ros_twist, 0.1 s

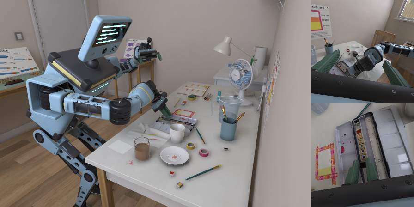R 572 99 40, 59 5 -81, -16 -97 -18, 18. L 418 236 342, 48 -86 -19, -88 -48 -6, 110. Base. Camera 809 -936 573, -27 88 -39, 96 29 -1

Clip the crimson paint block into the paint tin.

right_twist: {linear: {x: 0.008, y: -0.001, z: -0.012}, angular: {x: 0.09, y: 0.01, z: -0.01}}
right_gripper: {position: 0.016}
left_twist: {linear: {x: 0.000, y: 0.000, z: 0.000}, angular: {x: 0.00, y: 0.00, z: 0.00}}
left_gripper: {position: 0.110}
cmd_vel: {linear: {x: 0.000, y: 0.000}, angular: {z: 0.00}}
